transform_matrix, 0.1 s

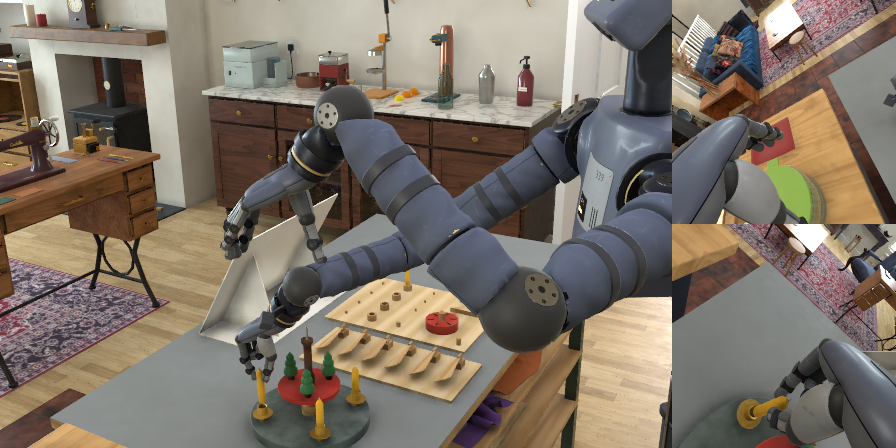R 700 -125 121, -2 2 -100, 90 -44 -3, 3, tips 15 32 124, 16 56 125, 7 45 63, -10 43 56, -22 42 51. L 611 226 521, 0 0 -100, -94 34 0, 96, tips 15 12 123, 21 -106 124, 4 -106 125, -13 -107 122, -28 -104 102. Base. Camera 511 1235 930, 2 -94 -35, -100 -1 -3
right matrix: 0.435 0.900 -0.023 0.700 0.900 -0.435 0.020 -0.125 0.008 -0.029 -1.000 0.121; gripper: 0.003; thumb: 0.015 0.032 0.124; index: 0.016 0.056 0.125; middle: 0.007 0.045 0.063; ring: -0.010 0.043 0.056; little: -0.022 0.042 0.051
left matrix: -0.343 -0.939 0.000 0.611 -0.939 0.343 -0.002 0.226 0.002 -0.001 -1.000 0.521; gripper: 0.096; thumb: 0.015 0.012 0.123; index: 0.021 -0.106 0.124; middle: 0.004 -0.106 0.125; ring: -0.013 -0.107 0.122; little: -0.028 -0.104 0.102
base: 0.000 0.000 0.000

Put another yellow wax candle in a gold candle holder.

right matrix: 0.435 0.900 -0.017 0.699 0.900 -0.435 0.021 -0.126 0.011 -0.025 -1.000 0.118; gripper: 0.000; thumb: 0.016 0.040 0.122; index: 0.017 0.048 0.123; little: -0.022 0.042 0.050
left matrix: -0.343 -0.939 0.000 0.610 -0.939 0.343 -0.002 0.225 0.002 -0.001 -1.000 0.521
